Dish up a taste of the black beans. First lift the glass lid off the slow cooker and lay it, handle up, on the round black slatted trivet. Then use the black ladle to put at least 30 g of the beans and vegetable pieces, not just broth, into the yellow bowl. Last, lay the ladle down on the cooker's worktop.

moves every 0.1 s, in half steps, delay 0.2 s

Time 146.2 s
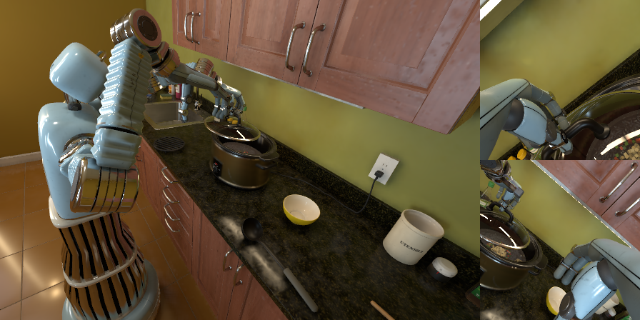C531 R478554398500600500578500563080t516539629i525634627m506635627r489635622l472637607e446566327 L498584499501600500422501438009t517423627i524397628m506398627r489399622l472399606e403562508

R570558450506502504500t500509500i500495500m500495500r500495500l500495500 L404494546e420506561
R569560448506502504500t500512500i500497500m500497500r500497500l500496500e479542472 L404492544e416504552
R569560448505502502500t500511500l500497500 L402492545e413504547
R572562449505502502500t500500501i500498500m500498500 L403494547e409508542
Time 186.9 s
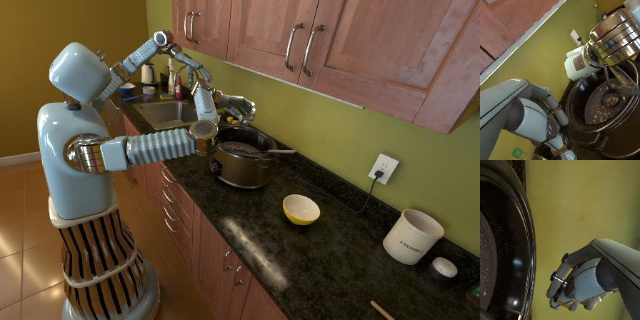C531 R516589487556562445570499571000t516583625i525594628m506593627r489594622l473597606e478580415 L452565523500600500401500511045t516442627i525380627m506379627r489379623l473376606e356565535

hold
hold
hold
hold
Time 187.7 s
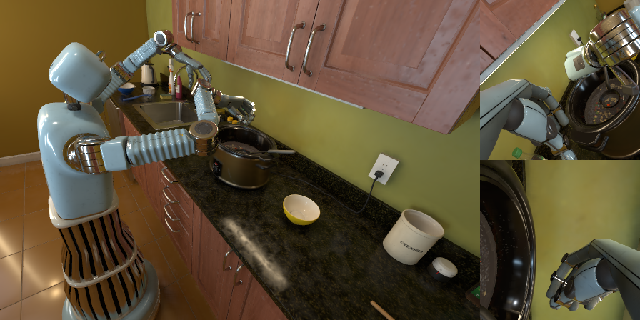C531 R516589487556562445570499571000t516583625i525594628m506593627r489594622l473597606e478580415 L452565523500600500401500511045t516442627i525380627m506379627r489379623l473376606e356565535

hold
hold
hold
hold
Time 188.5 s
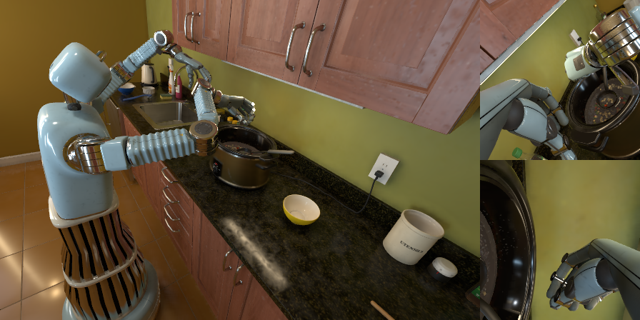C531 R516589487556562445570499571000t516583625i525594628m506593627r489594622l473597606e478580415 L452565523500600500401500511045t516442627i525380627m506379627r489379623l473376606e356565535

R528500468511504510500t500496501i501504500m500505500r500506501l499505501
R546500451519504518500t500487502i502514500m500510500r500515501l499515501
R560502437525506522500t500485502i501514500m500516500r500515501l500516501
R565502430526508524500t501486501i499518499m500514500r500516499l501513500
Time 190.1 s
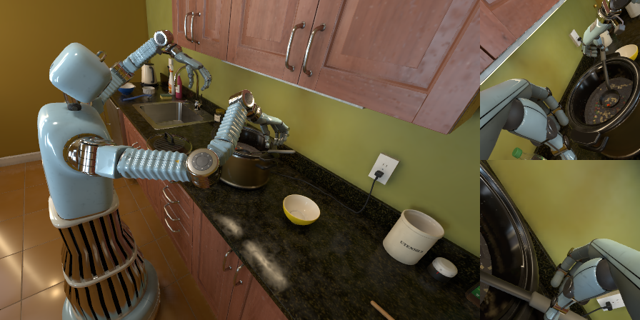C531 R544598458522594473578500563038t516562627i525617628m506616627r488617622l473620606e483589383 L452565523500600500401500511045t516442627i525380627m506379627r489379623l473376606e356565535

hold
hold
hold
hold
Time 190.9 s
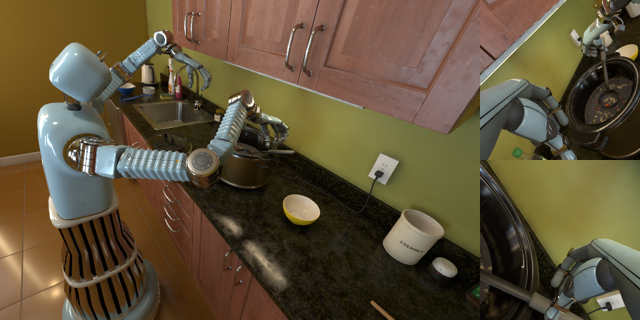C531 R544598458522594473578500563038t516563627i525617628m506616627r488617622l473620606e483589383 L452565523500600500401500511045t516442627i525380627m506379627r489379623l473376606e356565535

R504508498501494502500
R508516499503488501500t500501500r500499500l500499500
R509522496503488501500i500499500m500499500
R508522494503492501500
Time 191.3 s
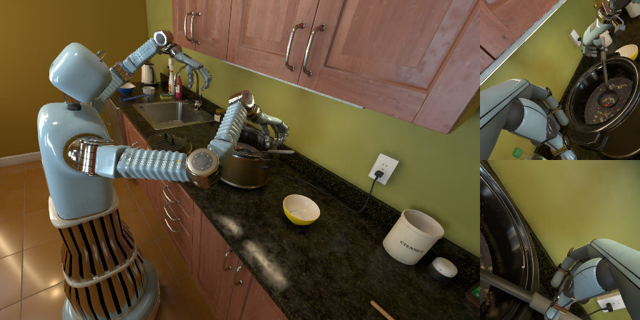C531 R545599458522594473577500564038t516563627i525617628m506616627r488617622l473620606e483589383 L452565523500600500401500511045t516442627i525380627m506379627r489379623l473376606e356565535

R507522495503496501500i500499500
R505518496501498502500
hold
R500502500
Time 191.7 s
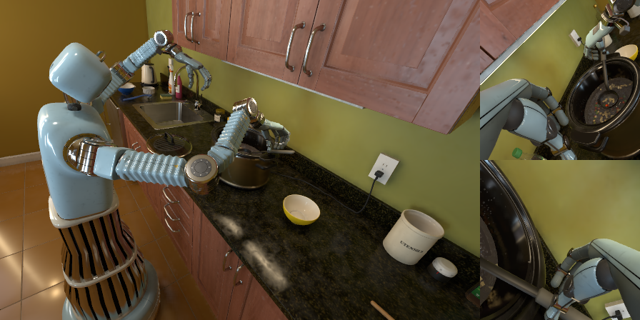C531 R547604457523595477572500569036t516563627i525616628m506615627r489616622l473619606e482592379 L452565523500600500401500511045t516442627i525380627m506379627r489379623l473376606e357565535

Rt500505500i500495500m500495500r500495500l500496500
hold
Rt500504499i500495500m500495500r500495500l500496500
Rt500504501i500495500m500495500r500495500l499496500
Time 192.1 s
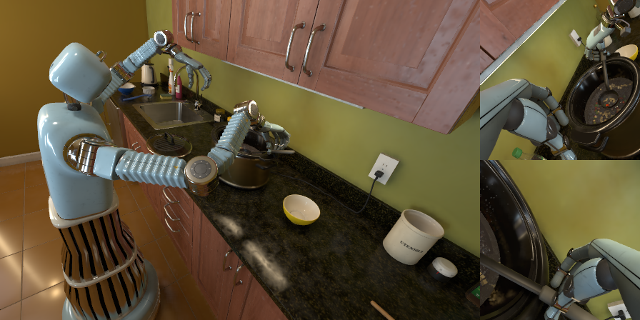C531 R547605457522595477572500569034t516564627i525615628m506614627r489615622l473618606e482593379 L452565523500600500401500511045t516442627i525380627m506379627r489379623l473376606e357565535

Rt500506500i500495500m500495500r500495500l499496500
Ri500495500m500495500r500495500l500495500
Rt499502500i500495500m500500499r500495500l500495500
Rt499500500i500499499m500500499r500495500l500494500
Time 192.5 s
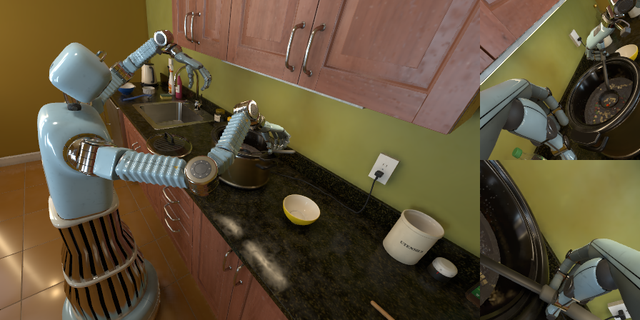C531 R547605457522595476572500569020t517571628i525608628m506608628r489608622l472612606e482593379 L452565523500600500401500511045t516442627i525380627m506379627r489379623l473376606e356565535

Rt500502499i500499499m500499499r500499500
Rt500504499
Ri500495499m500496500l500497500
Rt500506497l500496500
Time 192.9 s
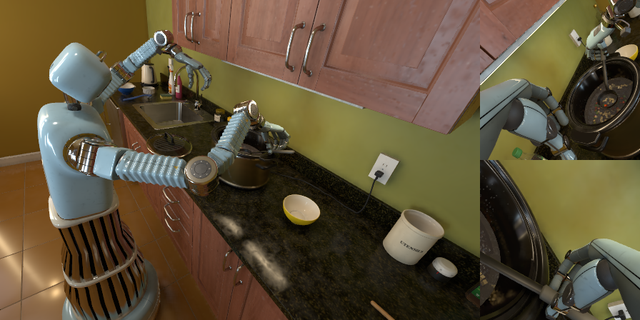C531 R547605457522595476572500569019t516571628i525606627m506607627r489604623l472606606e482593379 L452565523500600500401500511045t516442627i525380627m506379627r489379623l473376606e356565535

hold
Ri499496500
hold
Rt501506498
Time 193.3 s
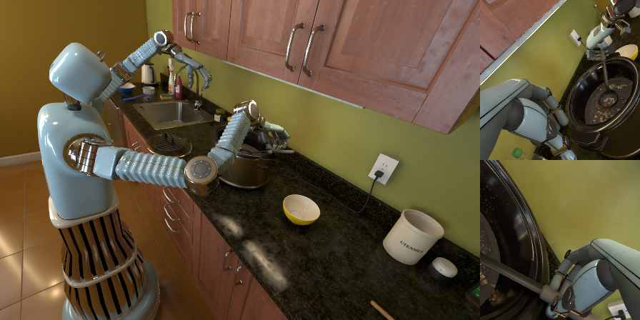C531 R547605457522595476572500569018t516571627i525605627m506605627r489605623l472602606e482593379 L452565523500600500401500511045t516442627i525380627m506379627r489379623l473376606e356565535

hold
hold
hold
hold
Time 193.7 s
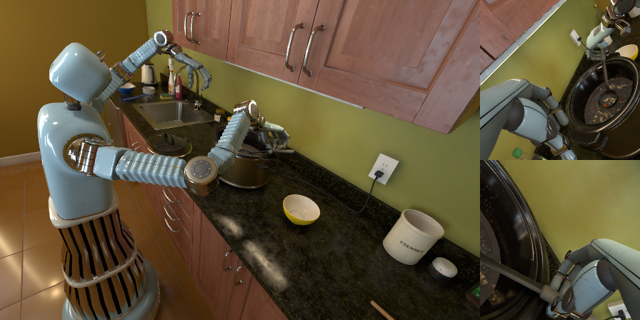C531 R547605457522595476572500569018t516571627i525605628m506605627r489605623l472601606e482593379 L452565523500600500401500511045t516442627i525380627m506379627r489379623l473376606e356565535

hold
hold
hold
hold
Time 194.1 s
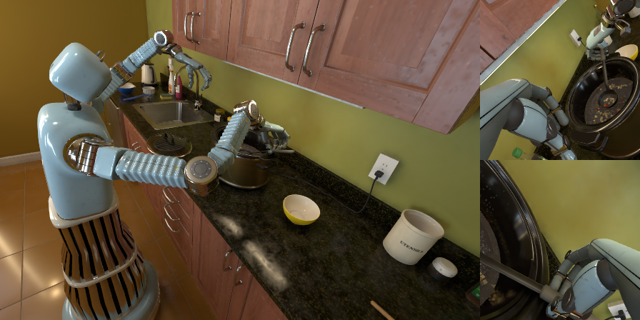C531 R547605457522595477572500569018t516571627i525605628m506605627r489605623l472601606e482593379 L452565523500600500401500511045t516442627i525380627m506379627r489379623l473376606e356565535

Rt501509497i499494499m500496499
Rt501514495i499490498m500494499r500498499
Rt502516493i499489497m500493498
R497496499499500498500
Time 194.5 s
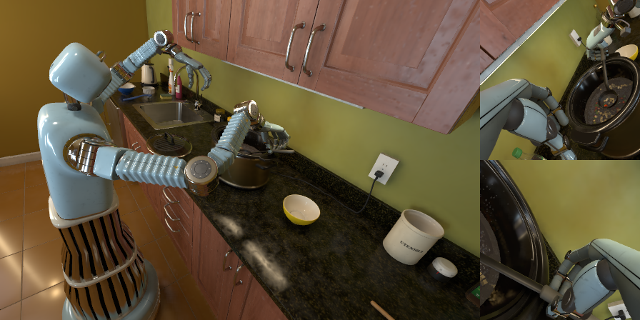C531 R547605457522595476572500569017t516571627i525605628m506605627r489605623l472601606e482593379 L452565523500600500401500511045t516442627i525380627m506379627r489379623l473376606e356565535

R493486503495500493500t502516494
R487474506489500490500r500498500
R477458512482502484500
R469448518477502477500
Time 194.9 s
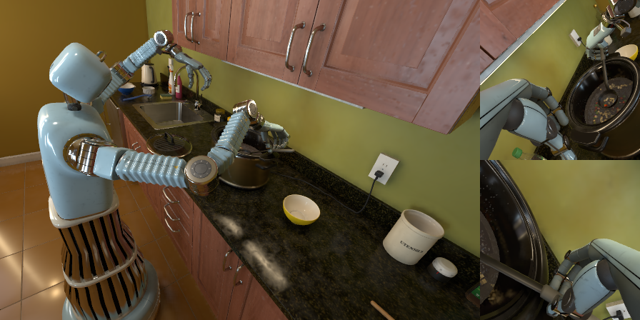C531 R547604457524594475572500569016t517572626i525605627m507605627r488605622l472601606e482592379 L452565523500600500401500511045t516442627i525380627m506379627r489379623l473376606e357565535

R466446522474502476500
R467450523474504476500
R467456525474502476500
R470460526473500477500
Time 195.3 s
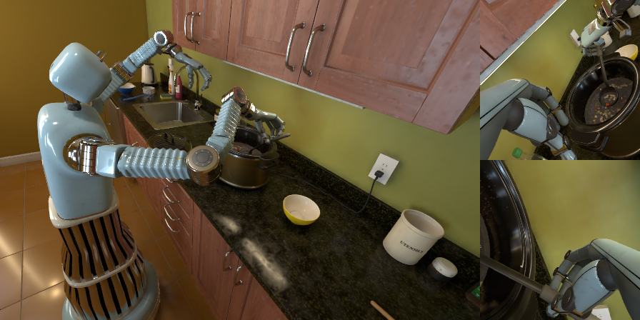C531 R541593460538584460573500568016t517572626i525605627m507605627r488605622l472601606e483586386 L452565523500600500401500511045t516442627i525380627m506379627r489379623l473376606e357565535

R473466527471502478500
R475472528473502477500
R475478528473500479500
R473482529471500480500
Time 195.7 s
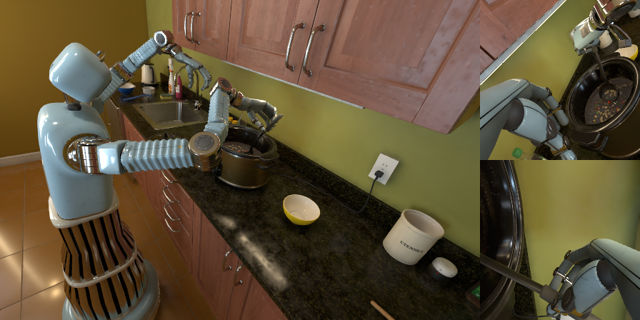C531 R535584465551565443574500567016t517572626i525605627m507605627r488605622l472601606e482580396 L452565523500600500401500511045t516442627i525380627m506379627r489379623l473376606e357565535

R473486529471500480500
R472490532473500479500e488484542
R472494532474500476500e487484541
R475496528475500478500
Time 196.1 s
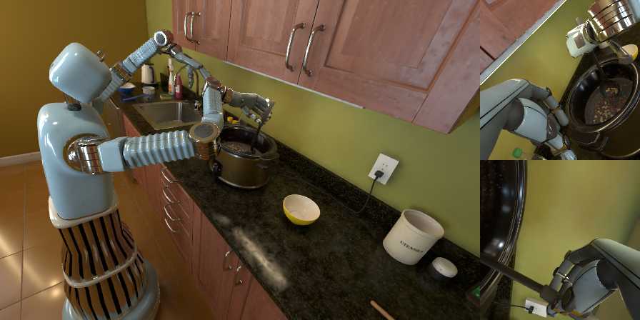C531 R530579471559542432575502566016t517572626i525605627m507605627r488605622l472601606e480577406 L452565523500600500401500511045t516442627i525380627m506379627r489379623l473376606e357565535

R481500521480500485500
R489500514487500490500
R494502507
hold
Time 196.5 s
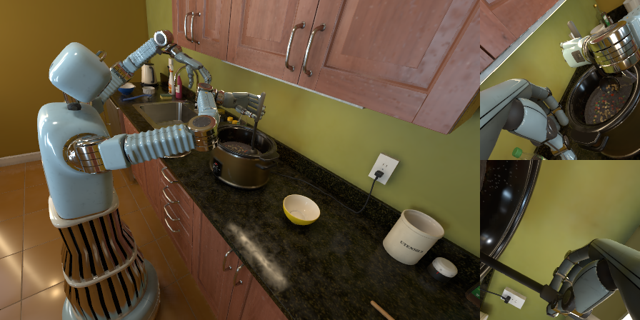C531 R525577477564519426575502566016t517572626i525605627m507605627r488605622l472601606e477575414 L452565523500600500401500511045t516442627i525380627m506379627r489379623l473376606e356565535

R499500498
hold
hold
hold
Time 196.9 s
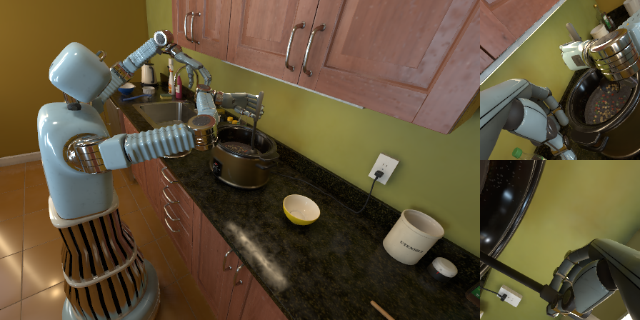C531 R525577478565516425575503566016t517572626i525605627m507605627r488605622l472601606e477575415 L452565523500600500401500511045t516442627i525380627m506379627r489379623l473376606e356565535

hold
hold
hold
hold
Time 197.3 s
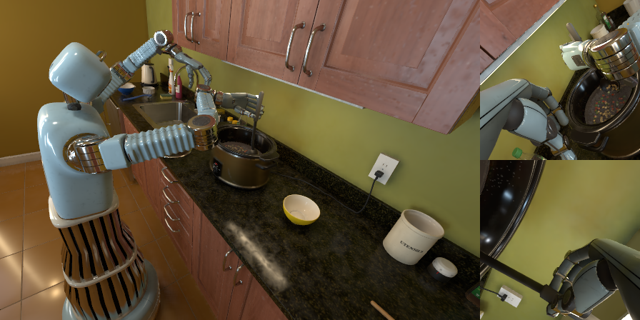C531 R525577478565517425575503566016t517572626i525605627m507605627r488605622l472601606e477575415 L452565523500600500401500511045t516442627i525380627m506379627r489379623l473376606e356565535

hold
hold
hold
R496500502
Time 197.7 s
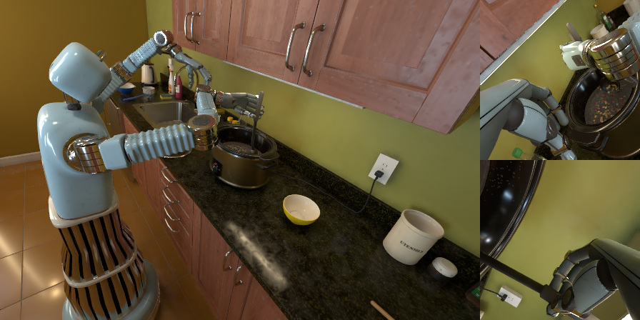C531 R525577478565517425575503566016t517572626i525605627m507605627r488605622l472601606e477575415 L452565523500600500401500511045t516442627i525380627m506379627r489379623l473376606e356565535

R493502505
R492504508499502498500t502515494i498489497r500497499
R492504508
R494502507
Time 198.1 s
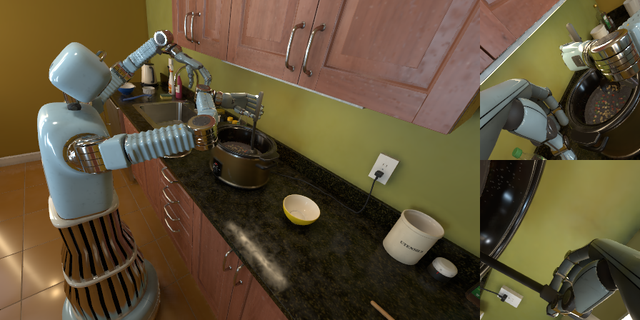C531 R524577478565517425575503566016t517572626i525605627m507605627r488605622l472601606e477575415 L452565523500600500401500511045t516442627i525380627m506379627r489379623l473376606e356565535

R494502507
R492504508
R492504508
R492502508
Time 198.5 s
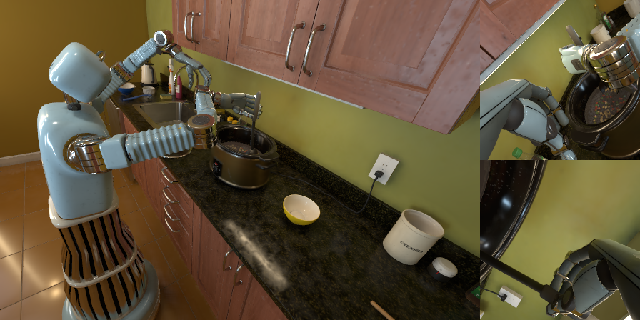C531 R523578480564516425576503565016t517572626i524605627m507604627r488604622l472601606e476576418 L452565523500600500401500511045t516442627i525380627m506379627r489379623l473376606e356565535

R494502507
R494502507
R492504508
R492504508497498499500
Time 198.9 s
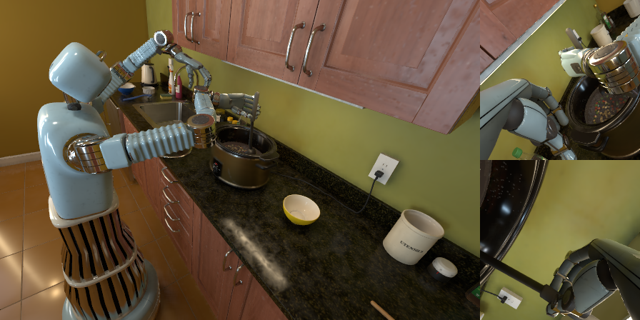C531 R521579482564516425576503565016t517572626i524605627m507604627r488604622l472601606e475576420 L452565523500600500401500511045t516442627i525380627m506379627r489379623l473376606e356565535

R492502506t501514494m499493497
R492502506500500500500
R494502507
R494504507
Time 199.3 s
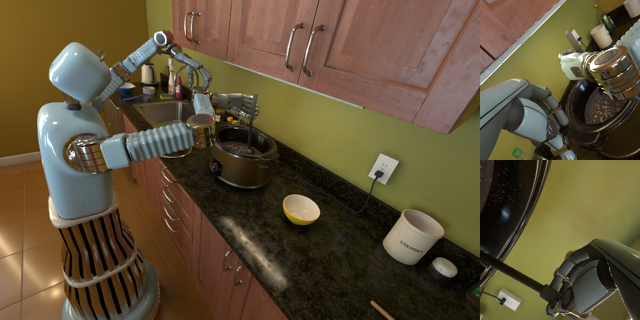C531 R520580484565515425575503566016t517572626i524605627m507604627r488604622l472601606e475577421 L452565523500600500401500511045t516442627i525380627m506379627r489379623l473376606e356565535

R492504508
R492504508
R492502508
R493502505
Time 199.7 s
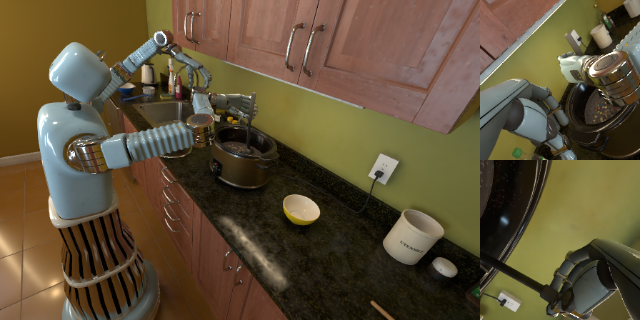C531 R518581486564515425576503565016t517572626i524605627m506604626r488604622l472601606e474577423 L452565523500600500401500511045t516442627i525380627m506379627r489379623l473376606e356565535

R493502505
R495502504
hold
hold
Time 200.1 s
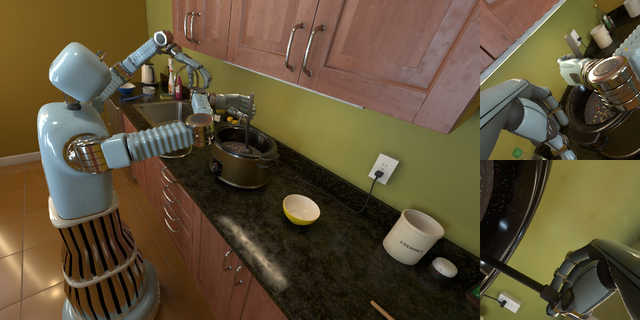C531 R517582487564515425576503565016t517572626i524605627m506604626r488604622l472601606e473578425 L452565523500600500401500511045t516442627i525380627m506379627r489379623l473376606e356565535

hold
hold
hold
hold
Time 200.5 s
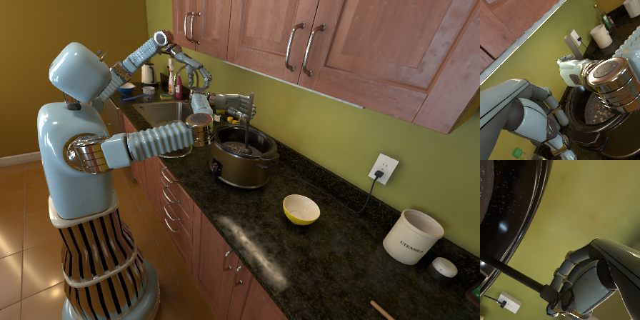C531 R517582488564515425576503565016t517572626i524605627m506604626r488604622l472601606e473578425 L452565523500600500401500511045t516442627i525380627m506379627r489379623l473376606e356565535

hold
hold
R494500507
R487500515
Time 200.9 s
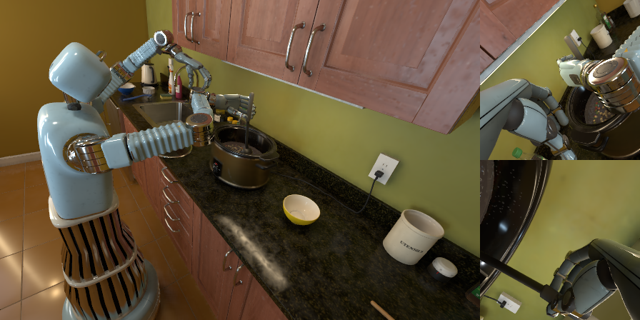C531 R517582488564515425576503565016t517572626i524605627m506604626r488604622l472601606e473578425 L452565523500600500401500511045t516442627i525380627m506379627r489379623l473376606e356565535

R484498518
R484498518
R484498518501500502500
R484500518
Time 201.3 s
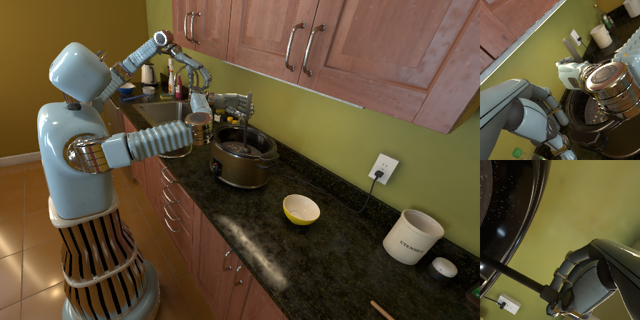C531 R515582490564515425576503565016t517572626i524605627m506604626r488604622l472601606e471578428 L452565523500600500401500511045t516442627i525380627m506379627r489379623l473376606e356565535

R484500518503500501500
R485498520
R486498517
R484498518
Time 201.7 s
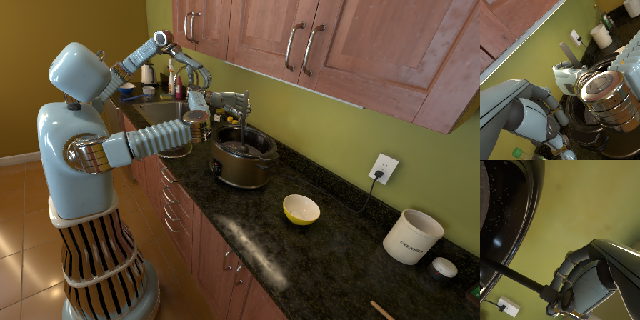C531 R511582494564516425576503565016t517572626i524605627m506604626r488604622l472601606e469578432 L452565523500600500401500511045t516442627i525380627m506379627r489379623l473376606e356565535

R484498518503500501500
R484500518
R484500518t500514495
R486498517501500502500
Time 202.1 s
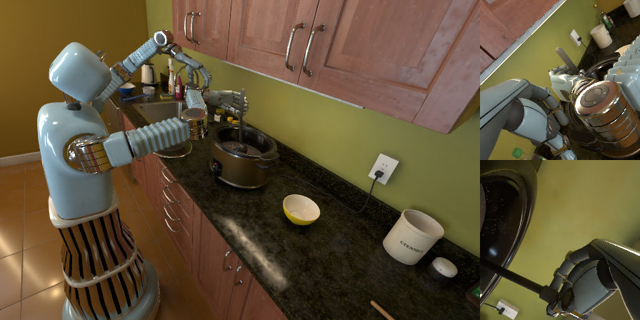C531 R508582499564517425576503565016t517572626i524605627m506604626r488603622l472601606e465578437 L452565523500600500401500511045t516442627i525380627m506379627r489379623l473376606e356565535

R491498510
hold
hold
hold
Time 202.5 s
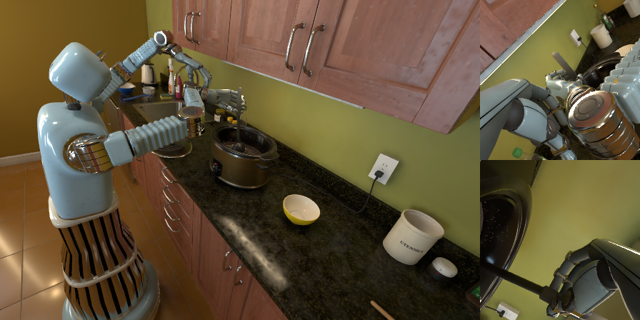C531 R505582502564518425576503565016t516572626i524604627m506603625r488603622l472601606e463578440 L452565523500600500401500511045t516442627i525380627m506379627r489379623l473376606e356565535

hold
hold
hold
hold
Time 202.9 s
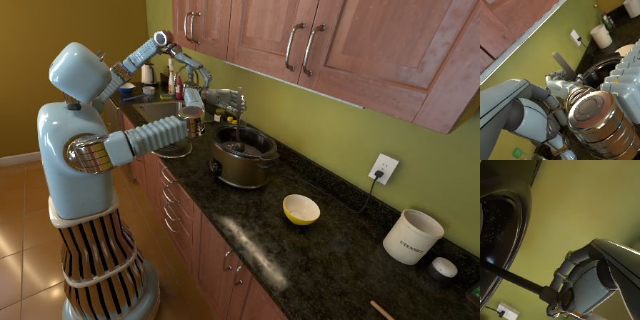C531 R505582502564518425576503565016t516571626i524604627m506603625r488603622l472601606e463578440 L452565523500600500401500511045t516442627i525380627m506379627r489379623l473376606e356565535

hold
hold
R495498504503500501500 L484490518
R489498509503502503500 L467482539
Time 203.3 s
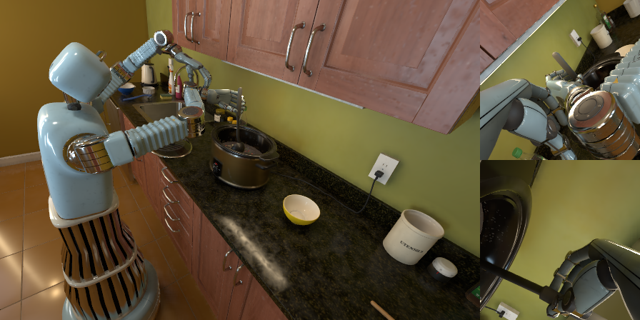C531 R505582502564518425576503565016t516571626i524604627m506603625r488603622l472601606e463578440 L452565523500600500401500511045t516442627i525380627m506379627r489379623l473376606e356565535

R485498515503502503500 L455476552
R487498515504502505500 L453476558
R490500511504502505500 L465480544
R491500510504500505500 L479488527
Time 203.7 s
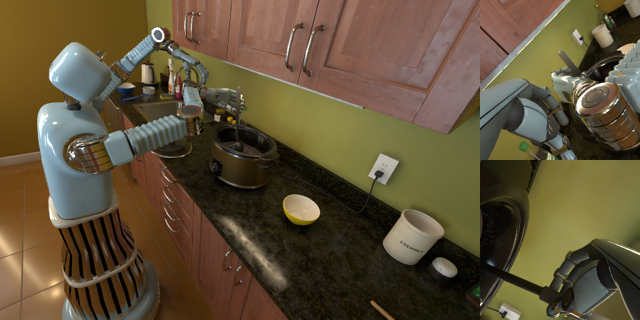C531 R503582504563520425576503564016t516571626i524604627m506603625r488603622l472601606e460577442 L446562530500600500401500511045t516442627i525380627m506379627r489379623l473376606e353565535

R499498503510500507500 L489494514
R504496494514502511500
R512496484517502514500e514488483
R518498477520502515500e523490473
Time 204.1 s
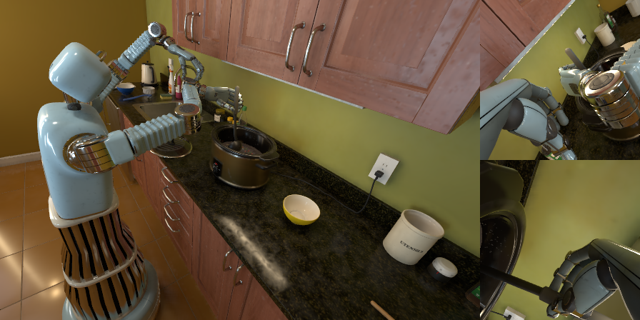C531 R502582506561526425577503564016t516571626i524604627m506603625r488603622l472601606e458577444 L440559538500600500401500511045t516442627i525380627m506379627r489379623l473376606e350564535

R519500474520500515500e527504473
R520504476519500518500e527508471
R522504475519502518500
R523504473520502515500
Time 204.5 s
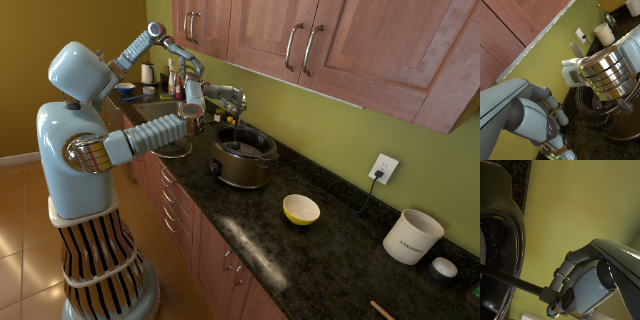C531 R505582502556542429577503564016t516571626i524604627m506603625r488603622l472601606e463576439 L440559538500600500401500511045t516442627i525380627m506379627r489379623l473376606e350564535

R524506470520502515500t502515495m500495500l500499500
R528508468519502518500
R528510468519502518500 L502500499
R528512468518502516500
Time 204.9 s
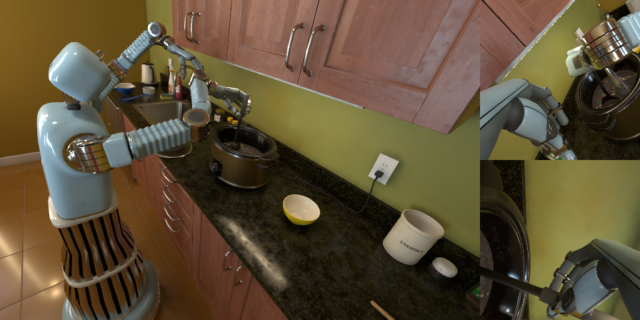C531 R510584496549559436577504563016t516571626i524604627m506603625r488603622l472602606e469578432 L440559538500600500401500511045t516442627i525380627m506379627r489379623l473376606e350564535

R528514468518502516500
R526516469519502518500
R524516470519502518500
R524516470520502515500
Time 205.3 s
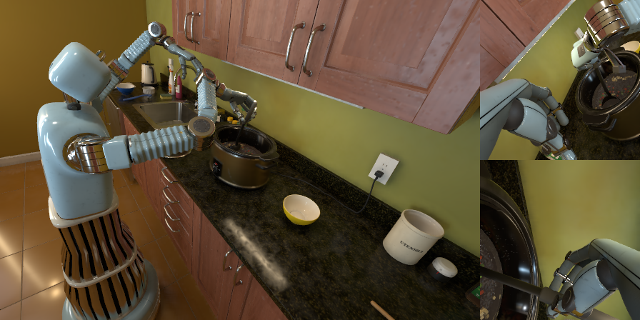C531 R516587490540573444577505563016t516571627i524604627m506603626r488603622l472601606e474582423 L440559538500600500401500511045t516442627i525380627m506379627r489379623l473376606e351564535

R524514470520500515500
R522512471520500515500
R521510473520500515500
R521506473517502514500
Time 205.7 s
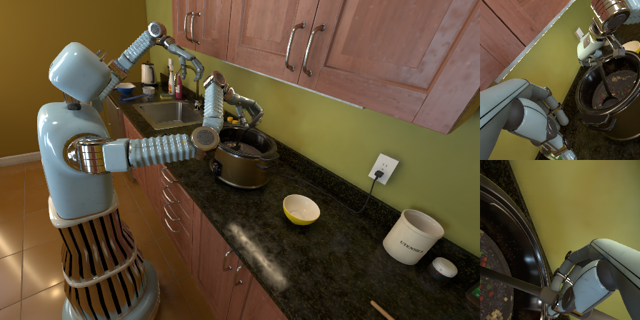C531 R521592484530585456577506564016t516571627i524604627m506603626r488603622l472601606e478587415 L440559538500600500401500511045t516442627i525380627m506379627r489379623l473376606e351564535

R517496475513502510500 L497498499
R514486481509500505500e506492478
R511478484504500505500
R511474484
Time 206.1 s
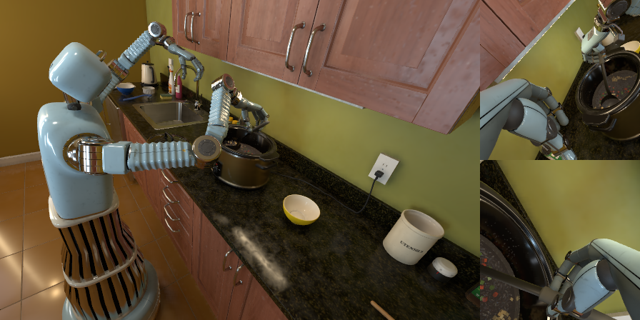C531 R525593479521592467577506564016t516571627i524604627m506603626r488603622l472601606e481590407 L440559538500600500401500511045t516442627i525380627m506379627r489379623l473376606e350564535

R511474484
R512474484502500499500
R515476480
R517476475
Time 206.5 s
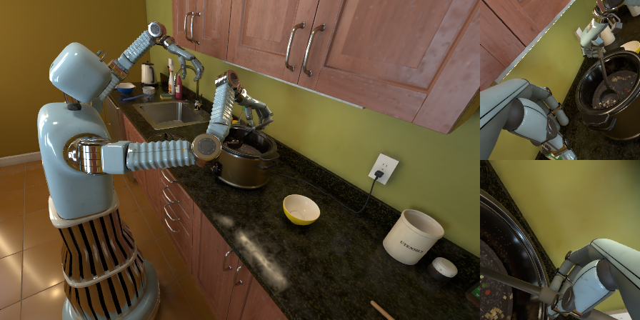C531 R528589475519593468577506564016t516571627i524604627m506603626r488603622l472601606e481587405 L440559538500600500401500511045t516442627i525380627m506379627r489379623l473376606e351564535

R518478472
R519480474
R518482477
R515484478
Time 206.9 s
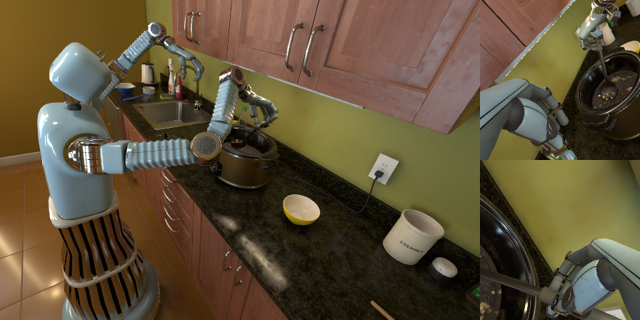C531 R532584470519593469577506564016t516572627i524604627m506603626r488603622l472601606e481584402 L440559538500600500401500511045t516442627i525380627m506379627r489379623l473376606e351564535

R508488488
hold
L500500500
hold
